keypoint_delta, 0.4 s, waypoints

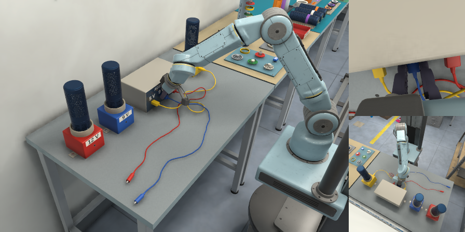R -23 727 1037, -38 88 27, 58 0 82, 18. Camera 773, 2 63 78, 100 -3 0

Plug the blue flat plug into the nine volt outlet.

R501499499492501490508501511
